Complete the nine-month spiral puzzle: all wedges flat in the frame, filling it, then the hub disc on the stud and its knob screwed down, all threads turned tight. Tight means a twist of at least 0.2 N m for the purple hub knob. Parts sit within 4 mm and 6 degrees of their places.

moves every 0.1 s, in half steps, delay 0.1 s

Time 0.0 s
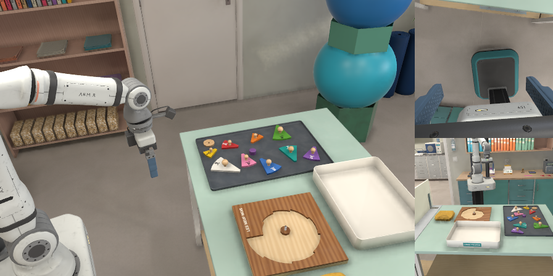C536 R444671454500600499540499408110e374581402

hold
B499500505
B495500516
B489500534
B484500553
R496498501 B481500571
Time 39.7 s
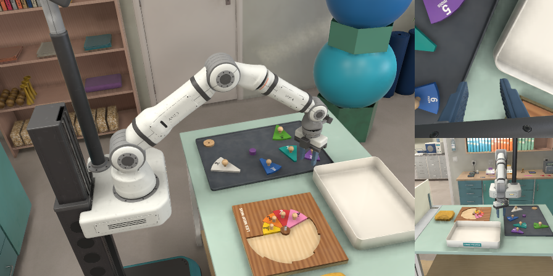C536 R581730519500600499559500420042e501624502

R530500577500582500500
R529500579500582500500
R529502579500580500500
R532512582500574500500
R532522582501566499500
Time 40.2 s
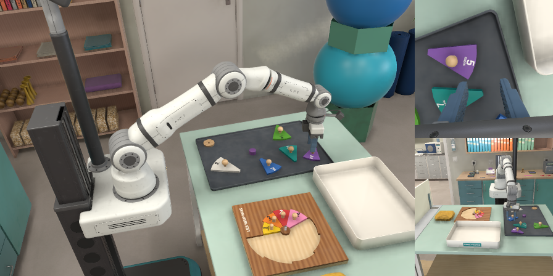C536 R589730540499600500489499401042e506636513

R523532559501544499500
R512534534500520500500
R504522513500506500500
R501508504
hold
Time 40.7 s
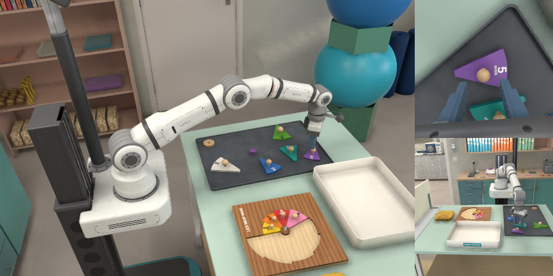C536 R594737552500600500462499407042e511652520

hold
R504516499
R506534497
R504538499
R503528500501500499470
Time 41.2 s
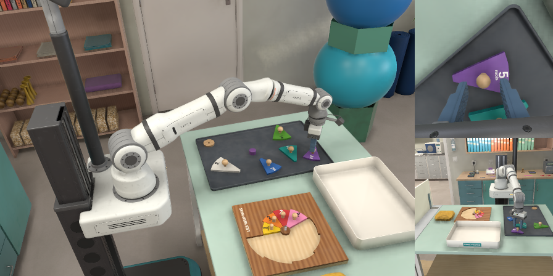C536 R594742551499600500463500407042e511654520

R500518500
hold
R500502500
hold
hold
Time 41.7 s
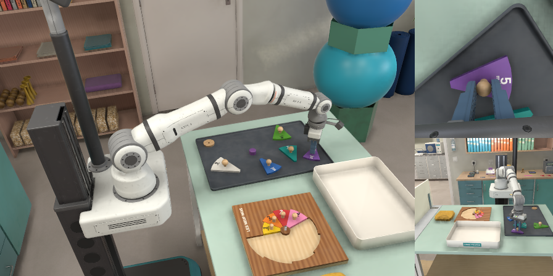C536 R594745551500600500463500407019e512657520

hold
R499470496
R497438489500498500490
R488414461500492500500
R478412431500480500500
R471436401499456499500
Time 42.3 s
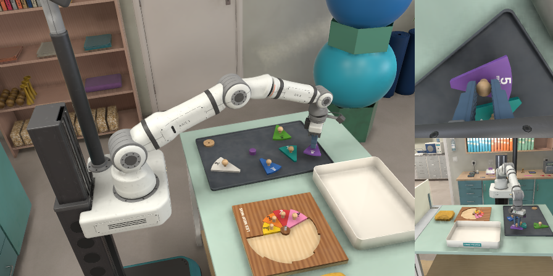C536 R593735548500600500465500406018e510647518

R466468386499430499500
R465492382499418499500
R465498382499414499500
R465498382497412497500
R465498382499412496500
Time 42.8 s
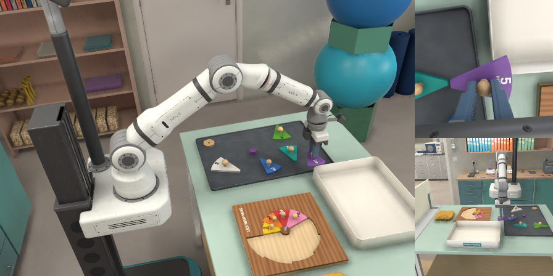C536 R585726519502600501525500403018e502625502

R465500382497414497500
R465500382496414496500
R466498383496412496500
R465498382494412497500
R465500382494412497500
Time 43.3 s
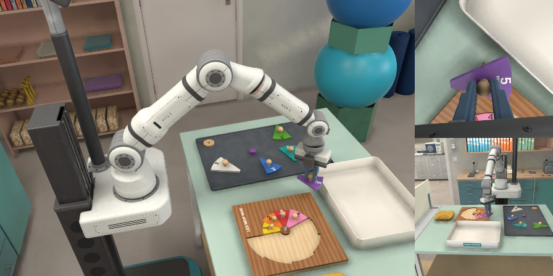C536 R575726487504600501587497452018e496615486

R465504382494416497500
R465518384497436497500
R468538393499460499500
R478550428497480500500
R490550468
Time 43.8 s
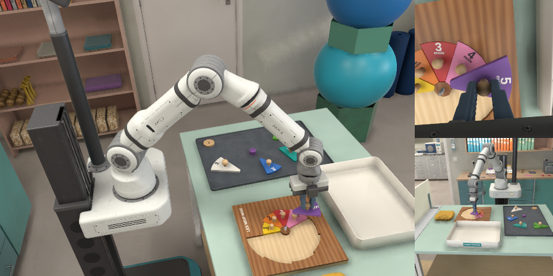C536 R565730456506600501599494513018e492613471

R497530492
hold
hold
hold
hold
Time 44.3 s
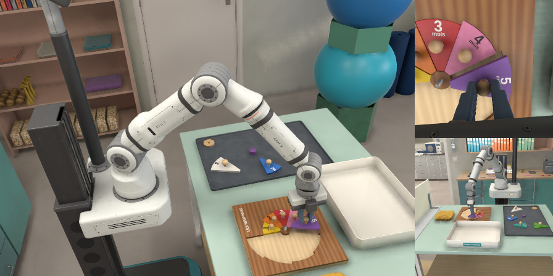C536 R564737451506600500598494516018e494616468

hold
R499512499
R497522500500498500500
R496520499
R494510500
R494506500500500503500
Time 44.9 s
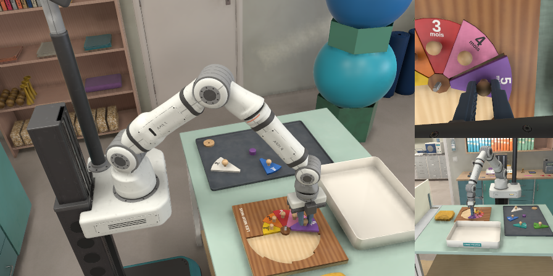C536 R564740451506600500598494517018e495617468

R499508501499498507500
R500510500499498510500
R500508500497500509500
R500504500499500504500
hold
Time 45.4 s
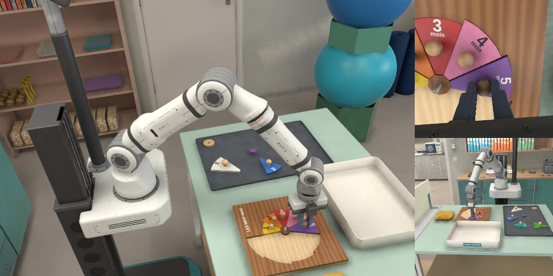C536 R564742451500600499598500518018e498620468

hold
R499500501500500500510
R499500501500500500509
hold
hold
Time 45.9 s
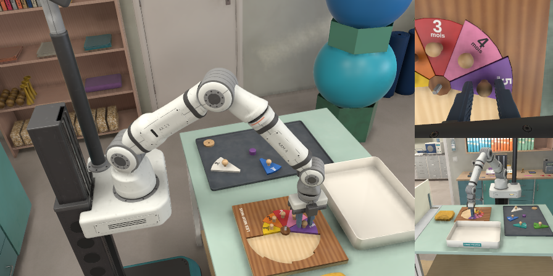C536 R563742451499600499598501518028e498620468

R500486503
R497462511
R492444537500506500517
R482442575500516500500
R477458606500530500500
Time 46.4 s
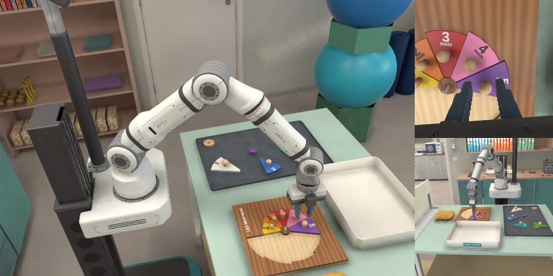C536 R562734457500600499599500515035e495616470

R473480622500546500500
R472494626501558501500
R473498628501560501500
R473500628501560499500
R472500626501560499500
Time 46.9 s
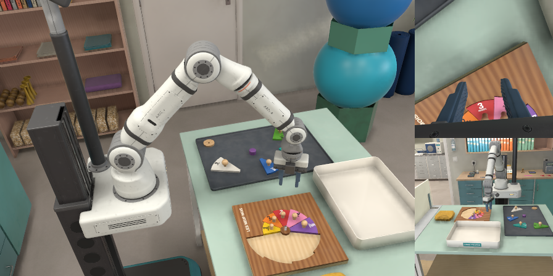C536 R555730490500600499595500469044e489608487

R472500626501560501500
R473500628501560501500
R472506626501558501500
R473514619501552499500
R478526594501540499500
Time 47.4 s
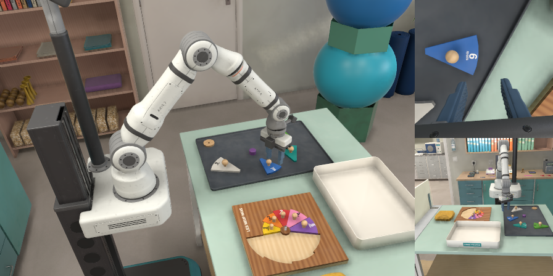C536 R548731524500600499565500424044e485606504

R486536560501522501500
R495532528501508501500
hold
hold
hold
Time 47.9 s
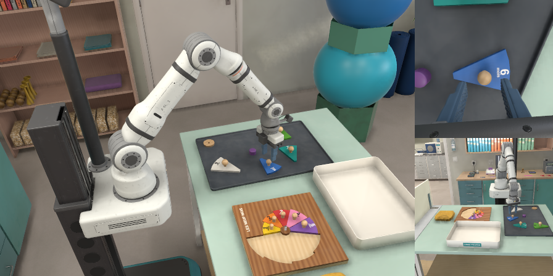C536 R545737536500600500554500416044e487610513

hold
R501518499
R501534499
R501538499
R500530500500500500469
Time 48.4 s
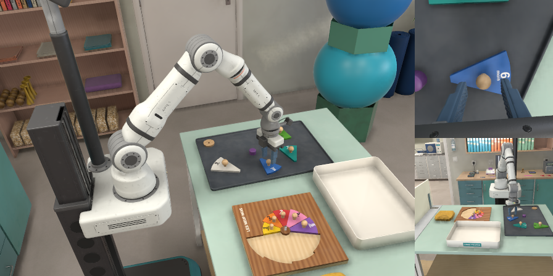C536 R546742535500600500554500416044e488612513

R500518500
R500508500
hold
hold
hold
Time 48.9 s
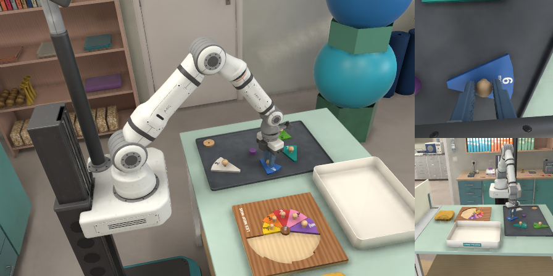C536 R546745535500600500554500416021e491615514

hold
hold
R500470497
R500440489500500500490
R505416460500498500500
R513412429500494500500
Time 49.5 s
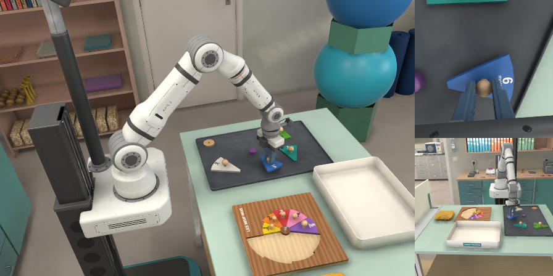C536 R546739534500600500554500416020e488611512

R520438399499488499500
R523470377499482499500
R524492367497480497500
R526498365497478497500
R524500367497476497500
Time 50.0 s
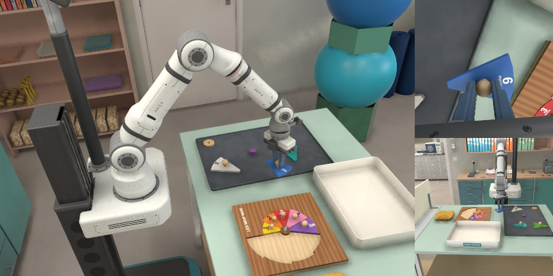C536 R551726507501600500564499423020e483604496

R526500365496478499500
R526500365496478499500
R526500365497478497500
R526500365496478496500
R524504367494478497500
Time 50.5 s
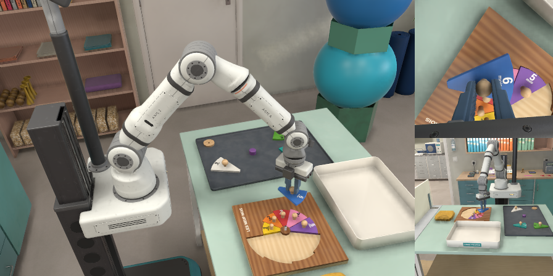C536 R557726471503600498579497438020e486606479

R524520375496484499500
R522540389499490499500
R515550428
R507548465
R503530491
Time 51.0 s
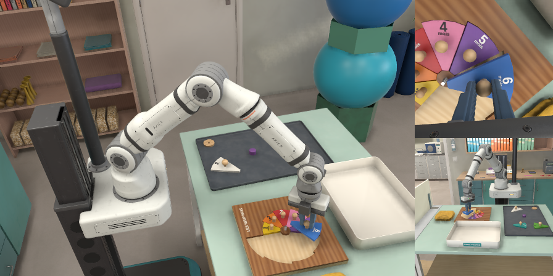C536 R563733441505600497586495449020e492614464

hold
hold
hold
hold
R497512500
R496522501
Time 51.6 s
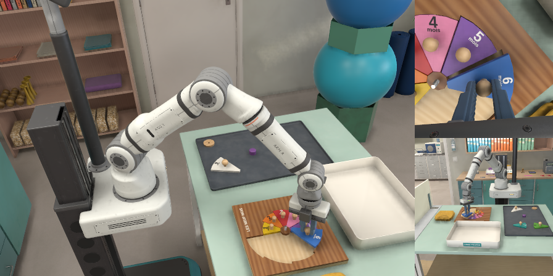C536 R563737440505600497586494449020e494617463

R494520503500498500500
R496510504500496500500
R499506504503496503500
R500508503504498507500
R500510500504500507500
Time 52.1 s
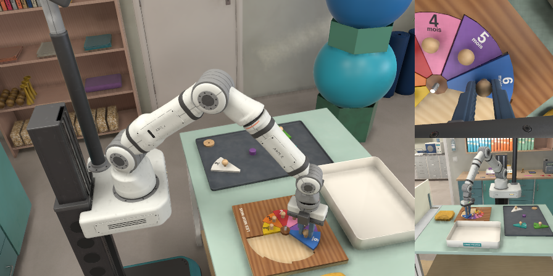C536 R562740440504600497587495451020e495619463

R500508500503500506500
R500504500501500504500
hold
R500500500
hold
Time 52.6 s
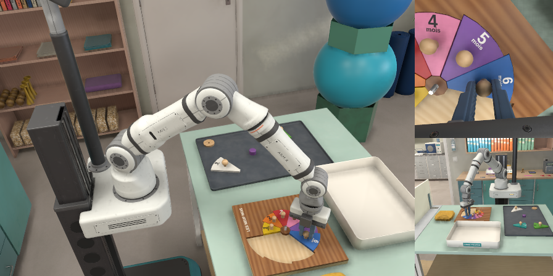C536 R563742440499600500587500451020e497621462

R500500500500500500510
R500500500500500500509
hold
hold
R499494501
R500474508
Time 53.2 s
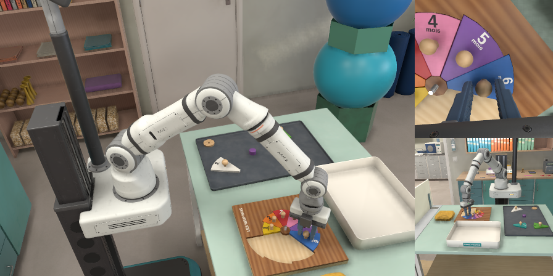C536 R563742440499600500587500451029e497621462

R502450521500500500516
R503442559500504500500
R507450596500512500500
R508470620500522500500
R508488629500528500500
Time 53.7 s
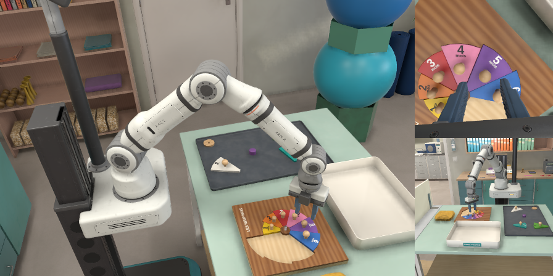C536 R564730455500600499584500445045e493614469

R508498631500532500500
R508500631501534501500
R508500631503534500500
R510500630501534499500
R510498630500534500500
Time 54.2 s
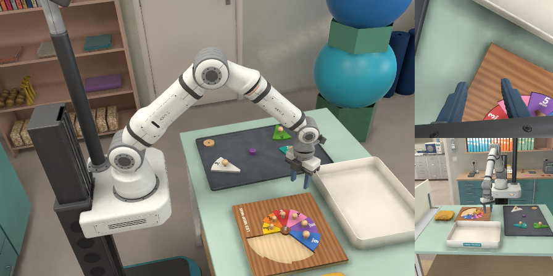C536 R566730491500600500564500423045e494613487

R508500631501532501500
R508500631501532501500
R508500631501534499500
R508500631501534499500
R508502629500532500500
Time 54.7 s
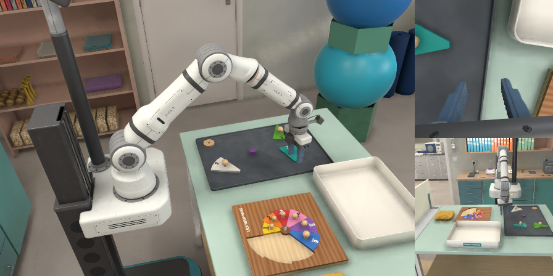C536 R569730526500600500537500407045e495617505

R510510624500528500500
R508520614503524500500
R505530581503514500500
R502534544501506499500
R502524516
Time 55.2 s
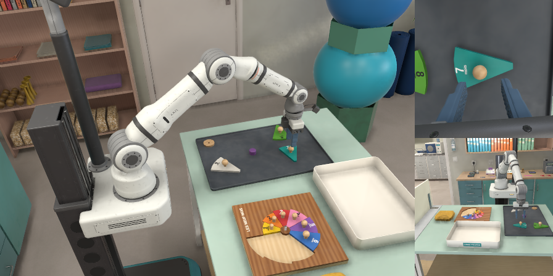C536 R571735554500600500517500401045e498628521

hold
hold
hold
hold
R501516499
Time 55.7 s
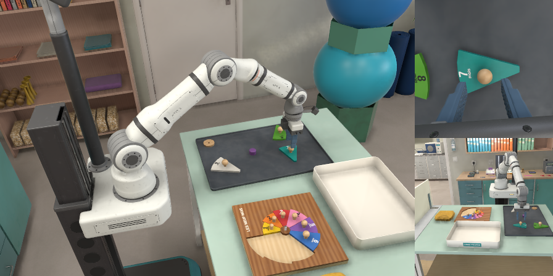C536 R571737555500600500517500401045e499630522

R503532497
R503538497
R501530499500500500470
R500518500
R500508500
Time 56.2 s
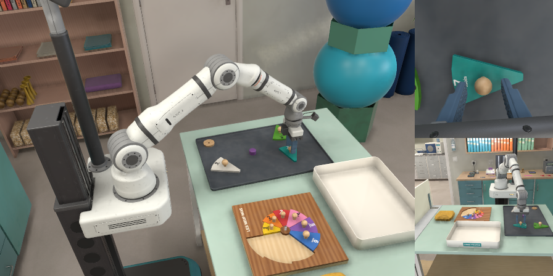C536 R572744555500600500517500401044e501634523

hold
hold
hold
hold
R499470499
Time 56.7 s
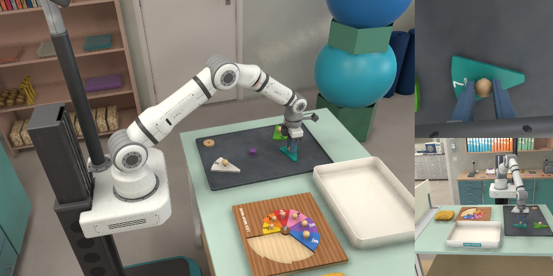C536 R572745555500600500517500401022e502634523

R498440490
R494416463500506500490
R489414434499518501500
R488434407499542501500
R485466393499564501500
